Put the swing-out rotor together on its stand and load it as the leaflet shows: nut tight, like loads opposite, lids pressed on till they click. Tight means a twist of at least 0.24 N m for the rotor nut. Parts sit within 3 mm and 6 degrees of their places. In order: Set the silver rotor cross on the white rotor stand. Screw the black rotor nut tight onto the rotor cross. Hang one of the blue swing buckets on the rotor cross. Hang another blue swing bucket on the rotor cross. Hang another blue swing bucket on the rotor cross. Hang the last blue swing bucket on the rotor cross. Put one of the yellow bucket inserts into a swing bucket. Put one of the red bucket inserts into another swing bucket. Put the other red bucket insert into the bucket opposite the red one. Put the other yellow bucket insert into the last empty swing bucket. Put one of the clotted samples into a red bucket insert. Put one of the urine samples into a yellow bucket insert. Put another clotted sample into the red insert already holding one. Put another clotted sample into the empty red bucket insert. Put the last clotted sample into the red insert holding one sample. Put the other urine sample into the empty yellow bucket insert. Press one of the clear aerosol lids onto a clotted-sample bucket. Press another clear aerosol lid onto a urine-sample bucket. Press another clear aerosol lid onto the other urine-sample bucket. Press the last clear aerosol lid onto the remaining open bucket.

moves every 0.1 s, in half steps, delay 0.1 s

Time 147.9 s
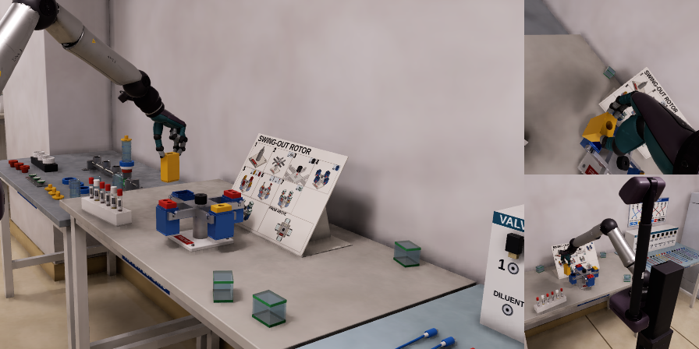C514 R438593687507600494568500573041t515519624i524575626m506575625r490542556l478541551e369495609

R549524457500532500500t502524494i499487497m499488497
R530530470500520500500t502527493i498485497m499486496r500501500
R516526482t502528492
R506518492t502529492i498485497m500486496
hold
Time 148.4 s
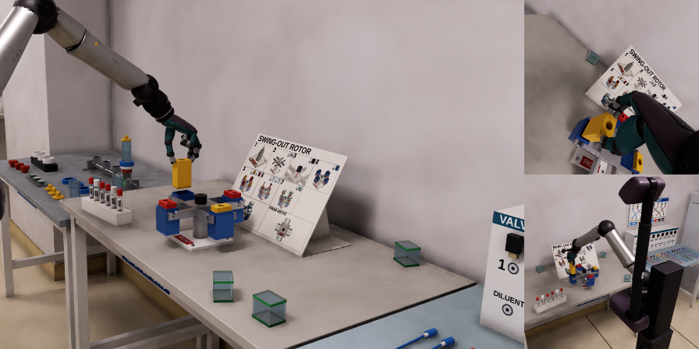C514 R447597679505600492581500558041t515519624i524575626m506575625r490543556l478542551e368498613

hold
Rt502528492
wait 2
R500502497500500497500t502527493m499487496
R500506500
R500512500
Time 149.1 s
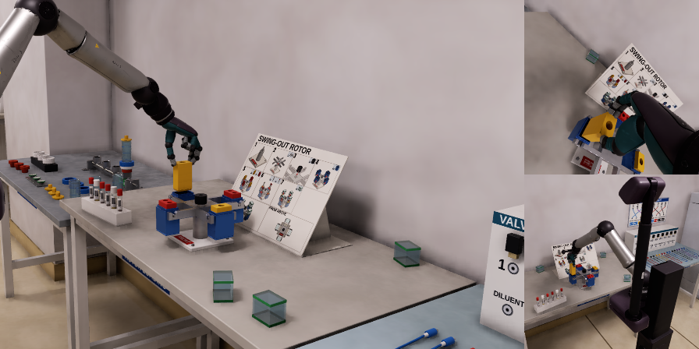C514 R447598679506600492582500558041t515519624i523575626m506575625r490543556l478542551e368499613

R500520500t502526493i499486497
R500534497t502525493
R500550497
R498566496
R500574497t502527493
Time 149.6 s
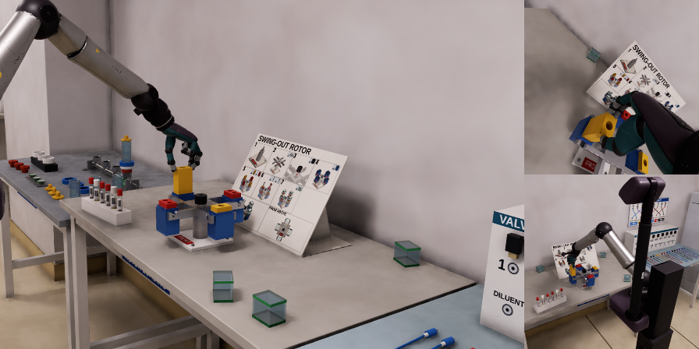C514 R447604680507599492582499558041t515519624i524575625m506575625r490543556l478542551e369501616

R501570496
R501560496
R500540497
R498524496
hold
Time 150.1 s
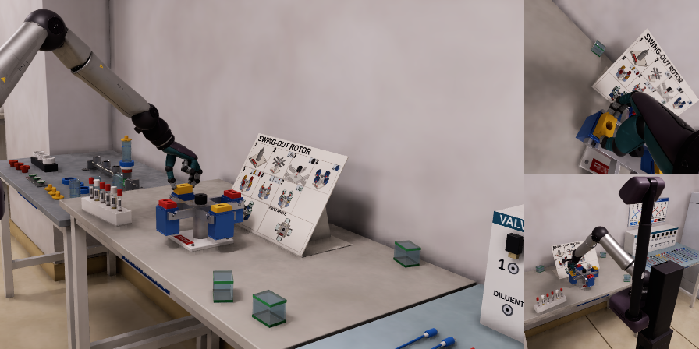C514 R447617679507599492582499558041t515519624i524575625m506575625r490543556l478542551e370508621

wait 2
R500498497t501521495i499489498m500490497
Rt500507499i500496499m500497499
R500496497t500499500i500501500m500501500
R500494497t500497500i500503500m500503500
R500490497t500495500i500505500m500505500
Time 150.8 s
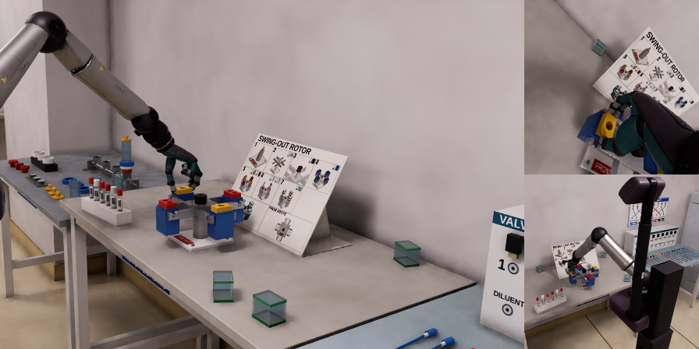C514 R447618679507599492582499558044t515517624i524576625m506576625r490543556l478542551e371509622

R497482498500498500500t500491500i500509500m500509500r500498503l500498504
R490466500t500494500i500506500m500505500r500497504l500499503
R476448502502494501500i500502500r500499505l501498506
R447446510503488502500r500499503
R418454515503482502500l500500503
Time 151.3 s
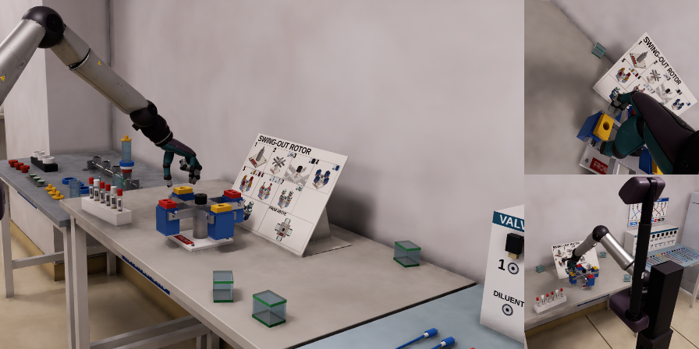C514 R445613680506599492581499559059t515509624i524584625m506584625r490541561l478539556e370506620

R389470523505476504500t500501500r500500502l500500502
R371484526505470506500r500500502
R361492526505468506500r500500502
R358496527505468506500r500500502l501500501
R360500528505468506500r500500502
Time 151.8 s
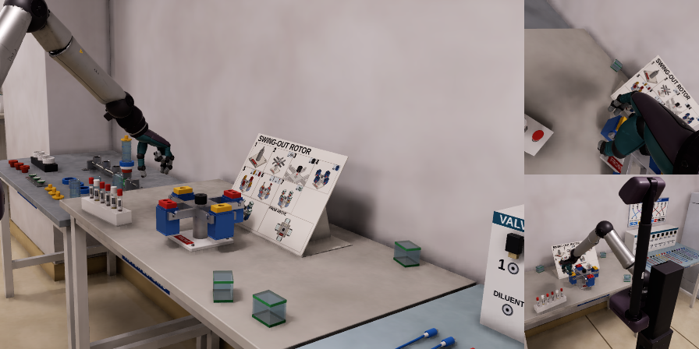C514 R423608685505600496569499573058t515510624i524583625m506584625r490540564l478539558e362497615

R366504526504470508500r500500502
R391516520504476508500
R418528515502482507500
R448530508502488504500
R475526503
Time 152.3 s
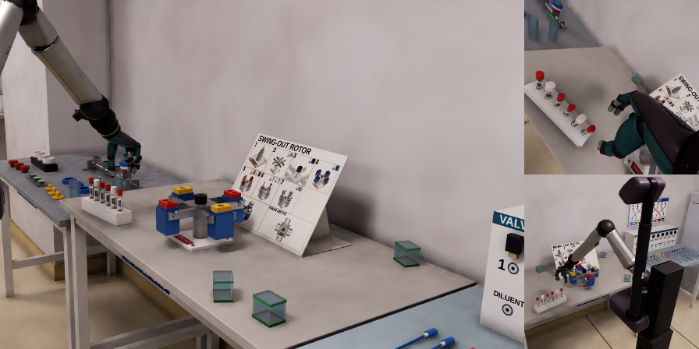C514 R400611690501600499555500583058t515510624i524583625m506584625r490540566l479539559e357494613

R490516500
hold
hold
hold
hold
R497512498t500512500i500488500m500488500
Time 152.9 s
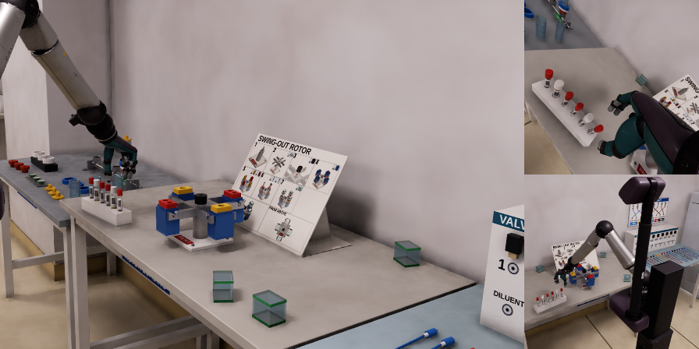C514 R398614690500600500554500584058t515510624i524583625m506584625r490540566l479539559e357495614

R497528498
R497548498t500511500i500488500m500488500
R498560496502500501500t500508500m500495500
R498552496t500502500i500496500m500496500
R501538496t500503500
